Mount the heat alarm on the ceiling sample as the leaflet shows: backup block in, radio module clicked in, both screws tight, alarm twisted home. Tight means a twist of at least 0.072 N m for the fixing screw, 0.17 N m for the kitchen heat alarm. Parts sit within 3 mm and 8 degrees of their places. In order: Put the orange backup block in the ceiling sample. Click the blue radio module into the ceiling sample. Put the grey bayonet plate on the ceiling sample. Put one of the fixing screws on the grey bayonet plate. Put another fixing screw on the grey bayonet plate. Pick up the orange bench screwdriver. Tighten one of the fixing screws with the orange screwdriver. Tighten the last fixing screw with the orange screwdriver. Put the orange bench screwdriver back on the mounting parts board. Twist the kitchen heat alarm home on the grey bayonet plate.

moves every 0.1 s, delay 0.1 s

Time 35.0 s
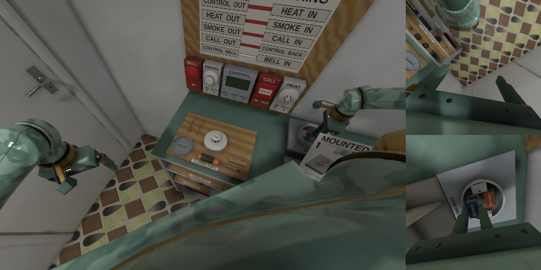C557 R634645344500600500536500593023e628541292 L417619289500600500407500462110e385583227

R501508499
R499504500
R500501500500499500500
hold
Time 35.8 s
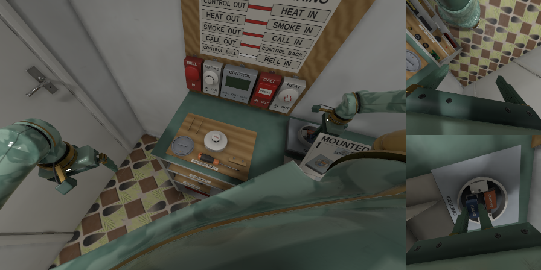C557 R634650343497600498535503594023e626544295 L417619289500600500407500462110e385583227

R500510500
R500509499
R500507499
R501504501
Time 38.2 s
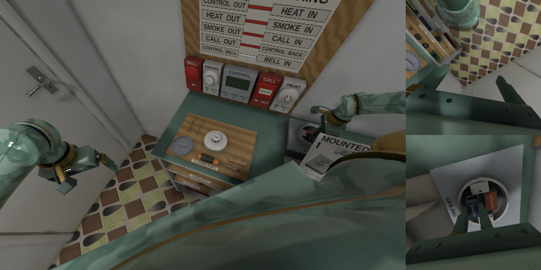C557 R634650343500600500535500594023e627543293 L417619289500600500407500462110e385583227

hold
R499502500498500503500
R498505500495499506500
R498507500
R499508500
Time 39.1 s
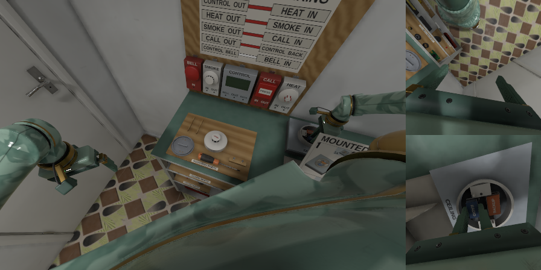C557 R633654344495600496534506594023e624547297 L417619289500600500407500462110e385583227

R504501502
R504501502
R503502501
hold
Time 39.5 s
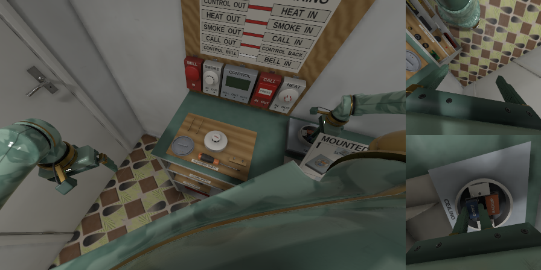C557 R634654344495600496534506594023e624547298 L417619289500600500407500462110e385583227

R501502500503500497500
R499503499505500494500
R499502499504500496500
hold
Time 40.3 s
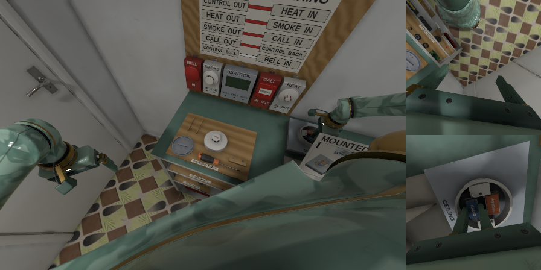C557 R634655344500600501534499594023e625546296 L417619289500600500407500462110e385583227

R499508499
R499510499
R500510499
R500507500
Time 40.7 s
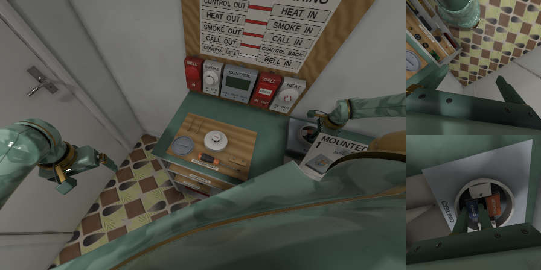C557 R634656344500600501535499594023e625547297 L417619289500600500407500462110e385584228

hold
R499504500
R499502500
R499499500
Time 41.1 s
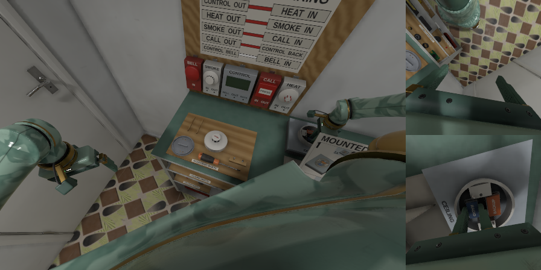C557 R634656344500600500534499594023e625547297 L417619289500600500407500462110e385584227

R500498500
R500497500
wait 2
R500499500
hold
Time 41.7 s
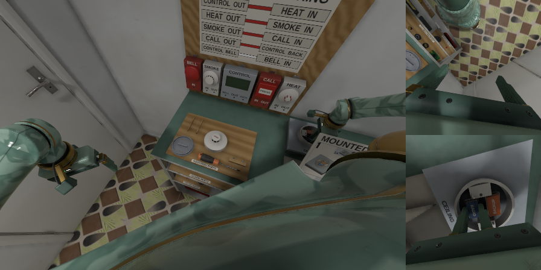C557 R634656343500600500534500594023e625546296 L417619289500600500407500462110e384583227

hold
hold
R500499499500500500510
R500499499500500500506
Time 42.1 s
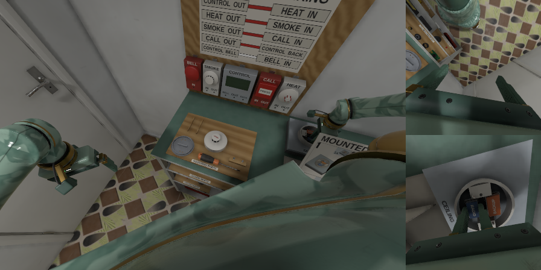C557 R634656344500600500534500594026e625547297 L417619289500600500407500462110e385583227

hold
R500500500
R500498500
R499491500
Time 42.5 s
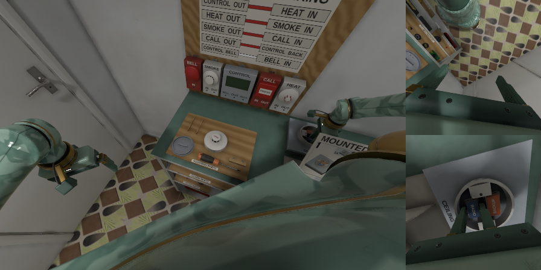C557 R634656344500600500534500594029e625546296 L417619289500600500407500462110e385583227

R498482500
R496472500
R490467501
R478469502
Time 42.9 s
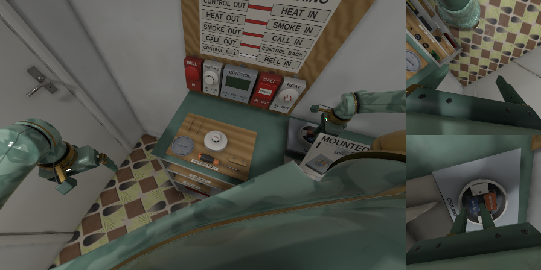C557 R632645344500600501534499594029e628540291 L417619289500600500407500462110e385583227

R464477503
R449487505
R439495506
R434499506500499500500
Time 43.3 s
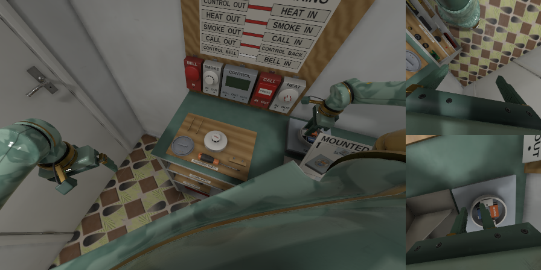C557 R612638346500600501534499594029e628539291 L417619289500600500407500462110e385583227

R434499506
R433500505
R433500503
R433500501
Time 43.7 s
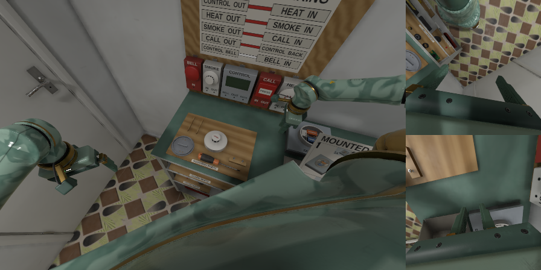C557 R586638348500600501534499594029e624543298 L417619289500600500407500462110e385583227

R434500499500499500500e474513531
R433499496
R434499495
R434500493
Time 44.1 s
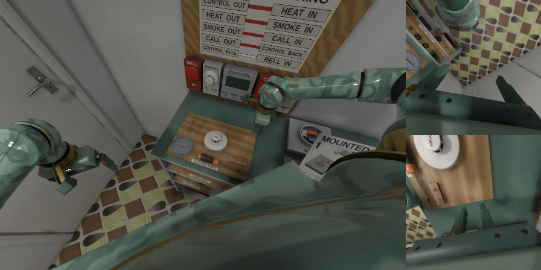C557 R554638347500600501533499594029e610551314 L417619289500600500407500462110e385583227

R434500494
R434500494500499500500
R433500493
R434500493
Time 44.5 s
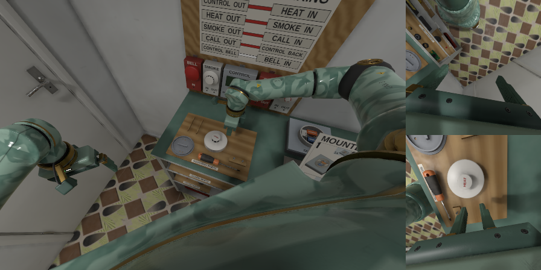C557 R529638345501600500532499595029e595557323 L417619289500600500407500462110e385583227

R434502494
R436506494
R438512494
R444519495500499501500
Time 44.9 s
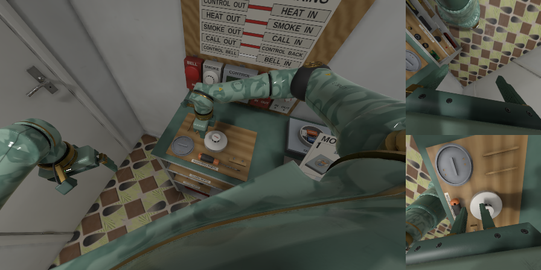C557 R497641343501600500532500595029e564564331 L417619289500600500407500462110e385583227

R453522495
R466522496
R478519498
R489514499
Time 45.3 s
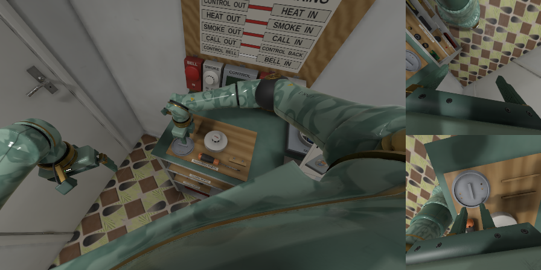C557 R482649341501600499532500595029e550569329 L417619289500600500407500462110e385583227

R496508500
hold
hold
R501500500
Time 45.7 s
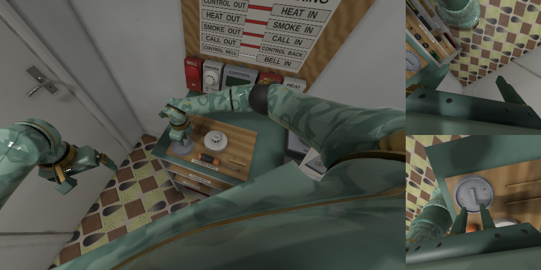C557 R480652341500600500532500595029e545572327 L417619289500600500407500462110e385583227

hold
hold
R499503501
R497507502
R496513503
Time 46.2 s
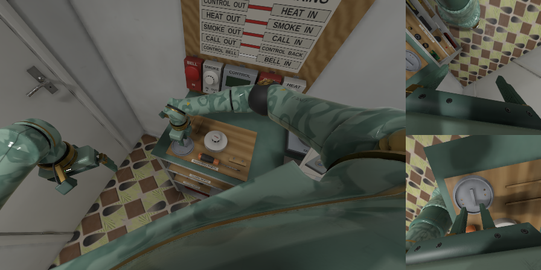C557 R479654342500600500532500595029e545572327 L417619289500600500407500462110e385583227

R495518503501501500500
R496520502
R498518501
R499513501
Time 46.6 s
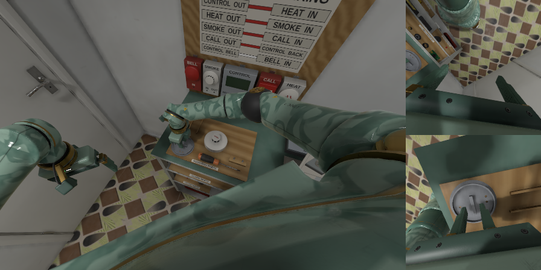C557 R478662343500600500532500595029e540577323 L417619289500600500407500462110e385583227

R500508500
R500503500
R500501500
hold
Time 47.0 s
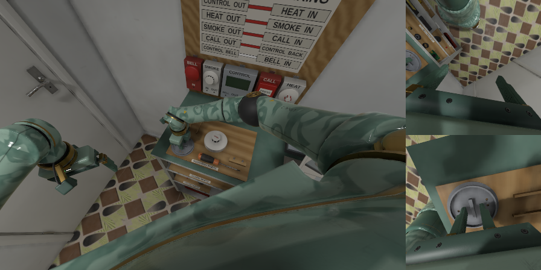C557 R478665343500600500533499595029e539578322 L417619289500600500407500462110e385583227

hold
R500499499500500500471
hold
hold
hold
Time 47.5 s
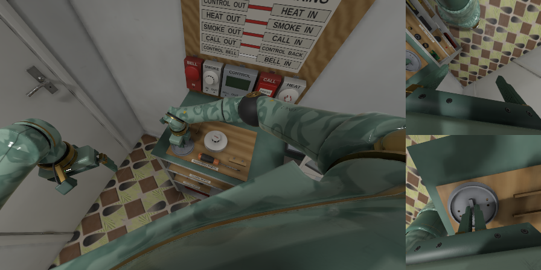C557 R477665343500600500532499595007e539578322 L417619289500600500407500462110e385583227

R500499500
R500494500
R500486500
R501475500
R502465500
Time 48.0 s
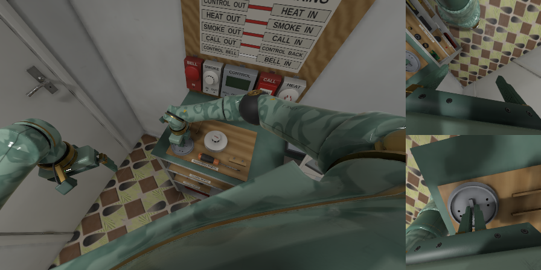C557 R477660343500600501533499595007e541575324 L417619289500600500407500462110e385583227

R506459500500501500500
R513458500499504500500
R526467500499508500500
R539478500499511499500
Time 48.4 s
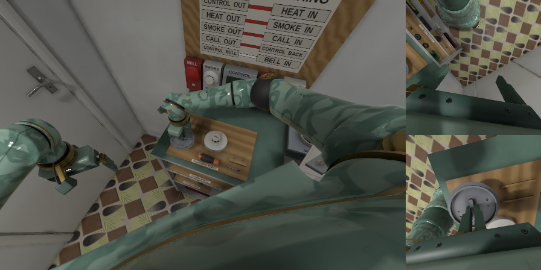C557 R481644343499600501536499593007e552566330 L417619289500600500407500462110e385583227

R552488500499514499500
R561495501499517500500
R566499501499519500500
R567500500499519499500
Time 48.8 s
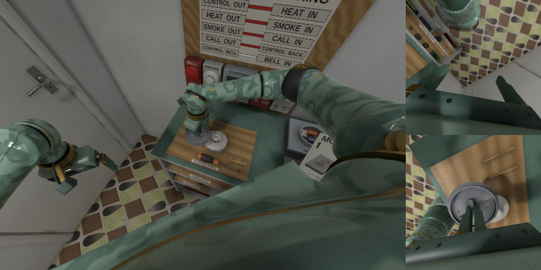C557 R504639343499600501556500583007e576563329 L417619289500600500407500462110e385584227

R567501500500519499500
R566501500500520499500
R566500501499519499500
R566500501499519500500
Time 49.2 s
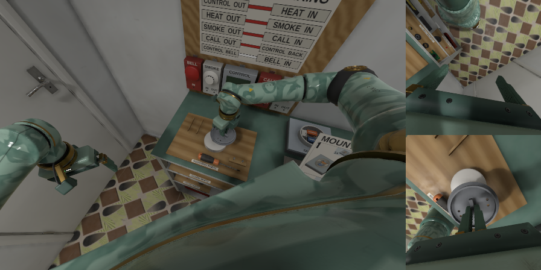C557 R529639343500600501575500566007e594561323 L417619289500600500407500462110e385584227

R566500500500519500500
R565500500500519500500
R565500501500519499500
R565500502500519499500
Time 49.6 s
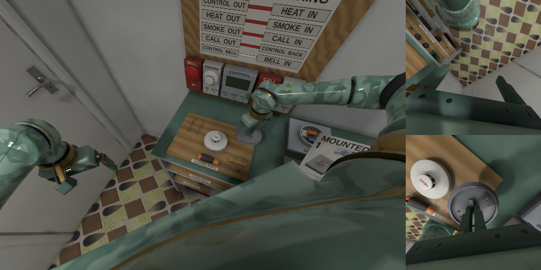C557 R561639344499600500592500539007e617552307 L417619289500600500407500462110e385583227

R565500503500518500500
R565499504500518500500
R564499504500519499500
R564500505500519499500
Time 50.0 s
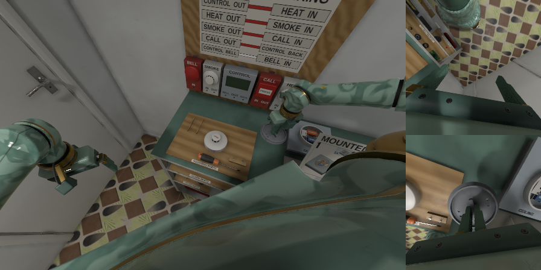C557 R589639345500600500599500512007e625543296 L417619289500600500407500462110e385583227

R564500506500519500500
R564500506500518500500
R562500505501518499500
R558501505501517499500
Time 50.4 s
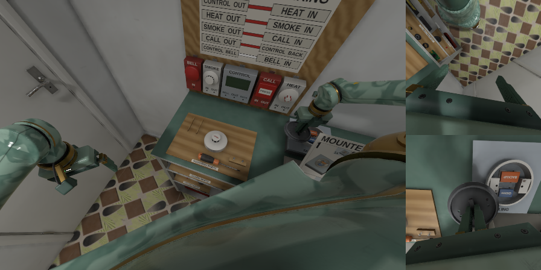C557 R617640347499600500599500484007e628539291 L417619289500600500407500462110e385583227

R546505504500513499500
R534510503500509499500
R520513502500505499500
R508513501500503500500
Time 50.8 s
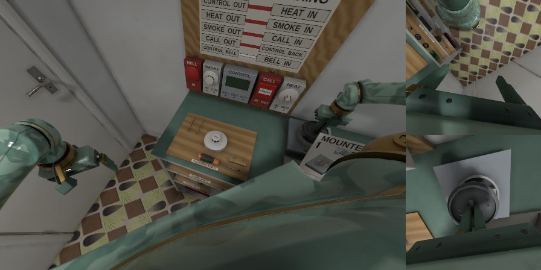C557 R635643349500600500594500467007e627543294 L417619289500600500407500462110e385583227

R502510500
R500507500
hold
hold
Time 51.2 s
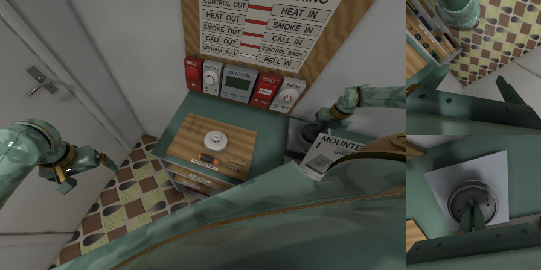C557 R636647349500600500594500465007e626545295 L417619289500600500407500462110e385583227

hold
R499500499500499500500
R499501498500498500500
R499502498
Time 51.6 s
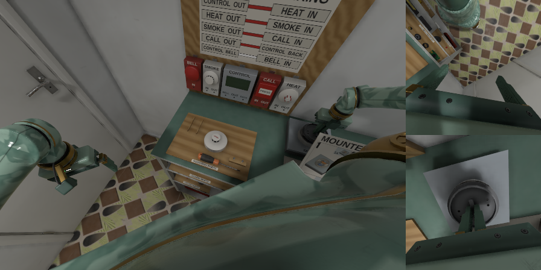C557 R636647349500600500594500466007e626545295 L417619289500600500407500462110e385583227

R499502499
hold
R500500500
hold
R500500500
hold
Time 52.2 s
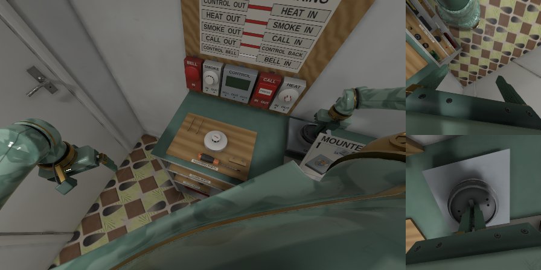C557 R636648348500600500594500467007e626545295 L417619289500600500407500462110e385583227

R500501501
R500502501
R500504500
R500504500
R500504500
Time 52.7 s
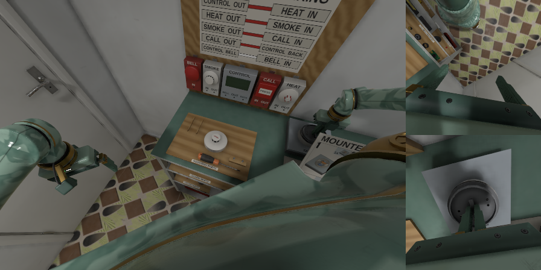C557 R636650349500600500594500467007e625547296 L417619289500600500407500462110e385583227

R500504500
R500503500
R500500500
hold
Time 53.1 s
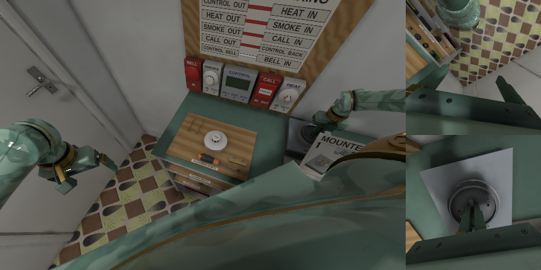C557 R636651349500600500594500467007e625547296 L417619289500600500407500462110e385583227

hold
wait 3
R500500500500500500513
hold
hold
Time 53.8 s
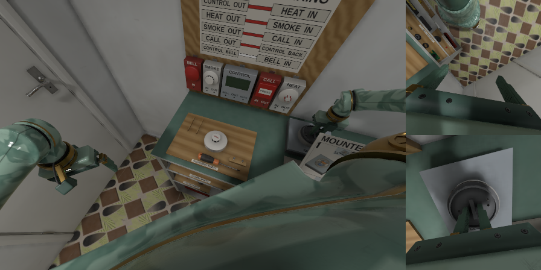C557 R636651349500600500594500467020e625547296 L417619289500600500407500462110e385583227

R500496499
R500490499
R497482499500498500500
R490476498500496500504
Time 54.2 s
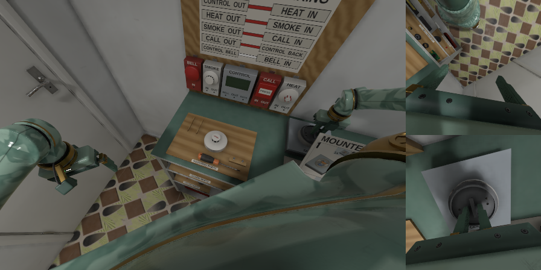C557 R636648349500600500594500467020e625546296 L417619289500600500407500462110e385583227

R478476495500492500500
R466479492500487500500
R453486490500482501500
R443494487499478501500
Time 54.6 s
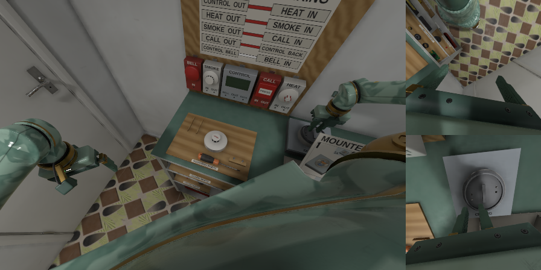C557 R624639346500600501598500482024e628539291 L417619289500600500407500462110e385583227

R437499486499476500500
R436500485500475500500
R436500484500475501500
R437500482500475501500
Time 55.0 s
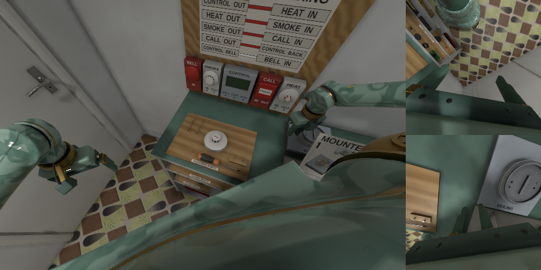C557 R594638340500600501597499522024e628540292 L417619289500600500407500462110e385583227

R438500480499475501500
R438501478499476501500
R439504478500476501500
R440507477500475500500e478528525
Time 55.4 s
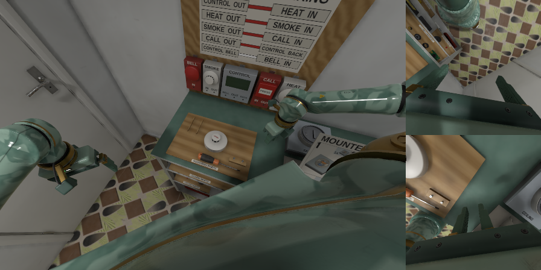C557 R570638332500600500585500552024e624546297 L417619289500600500407500462110e385583227

R445513478500477500500
R451518481500480500500
R460521484499484501500
R471520488500489501500
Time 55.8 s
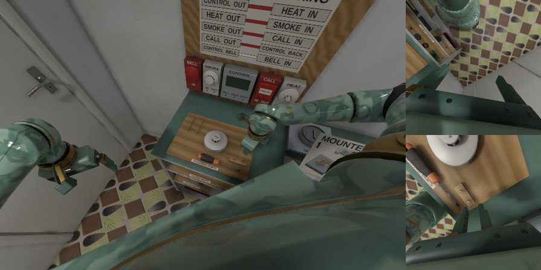C557 R546646323500600500562500579024e611562309 L417619289500600500407500462110e385583227

R483515493500494500500
R492510496
R497505498
hold
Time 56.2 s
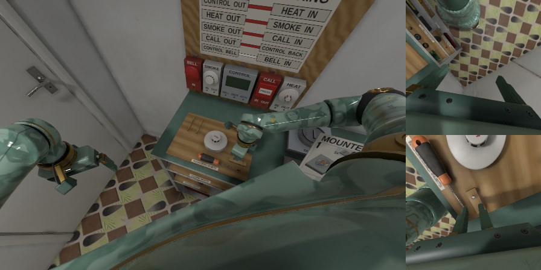C557 R541651321500600500557500582024e606567311 L417619289500600500407500462110e385583227

hold
hold
R500500500e499495503
Re497490508
Re496488510
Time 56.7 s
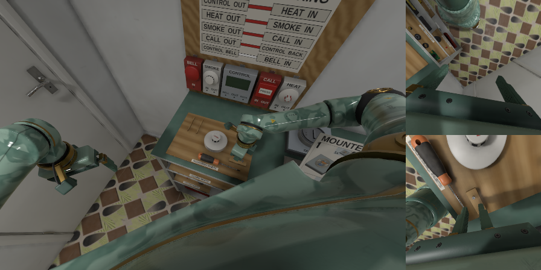C557 R541651321500600500557500582024e606566312 L417619289500600500407500462110e385583227

Re495487511
Re494486511
R501499500e494487510
Re496492506
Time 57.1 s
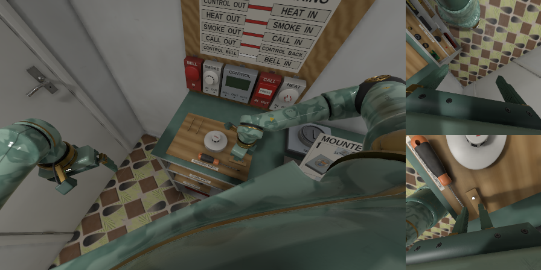C557 R541651321500600500557500582024e603561316 L417619289500600500407500462110e385583227

hold
R500500500
hold
hold
R499502501
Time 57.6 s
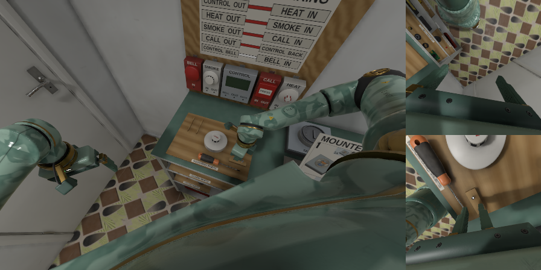C557 R541651321500600500557500582024e602559318 L417619289500600500407500462110e385584227

R497505503
R496511504
R496515504
R497517503
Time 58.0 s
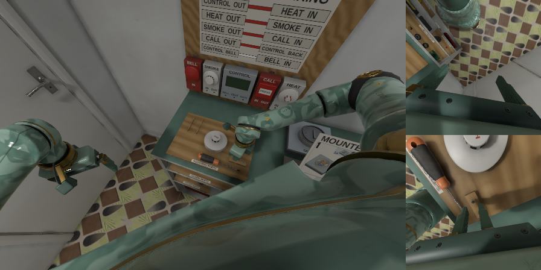C557 R539656322500600500557500582024e600562319 L417619289500600500407500462110e385584227

R498516502
R499512500
R500507500
hold
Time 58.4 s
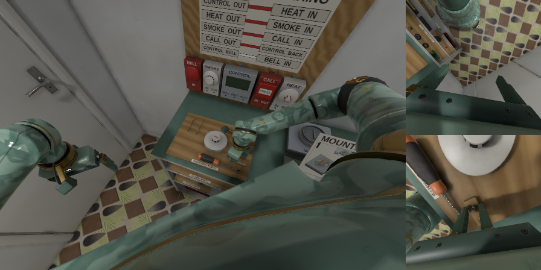C557 R539661323500600500558500582024e598565319 L417619289500600500407500462110e385584227

hold
R500500499501500500476
hold
hold
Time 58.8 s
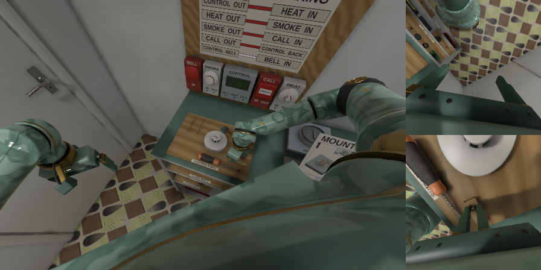C557 R539661323500600501558500582008e598565319 L417619289500600500407500462110e385584227

hold
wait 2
R500494500
R500486500
R500476500
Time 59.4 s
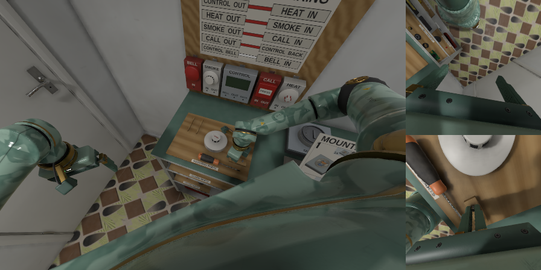C557 R539659323500600501557500582008e598563319 L417619289500600500407500462110e385584227

R501467501
R504460502
R509458504499499500500
R520465510499498500500
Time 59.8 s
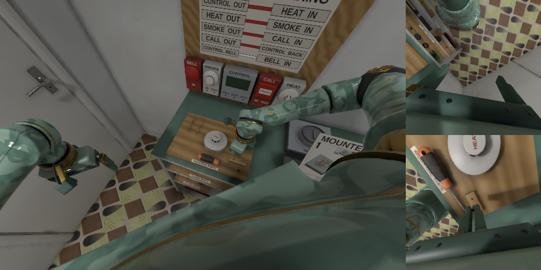C557 R540645324500600501557499582008e603557318 L417619289500600500407500462110e385584227

R531475516499498499500
R543486522499497499500
R551494526500496500500
R555499529500496500500
